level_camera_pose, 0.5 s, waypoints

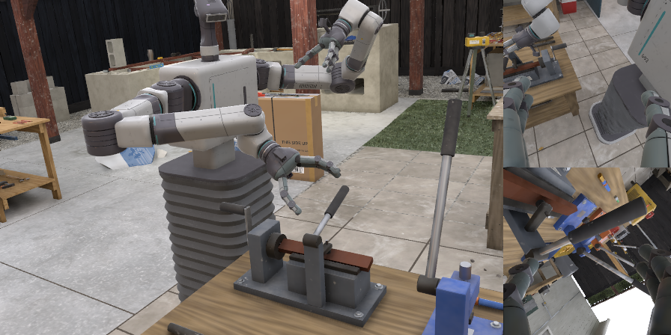R 117 434 1111, 62 47 -63, 77 -52 38, 119, tips 0 -68 146, 12 68 146, -12 68 146. L 179 189 1580, -66 62 -43, -54 1 84, 126, tips 0 75 145, 12 -74 147, -12 -74 147. Camera 704, -3 31 95, 100 9 0
R529608528562547437577448538119t500500500i500500500m500500500 L545547645434562457446501584126t500500500i500500500m500500500

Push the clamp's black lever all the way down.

R524599533562547437577448538120t500499500
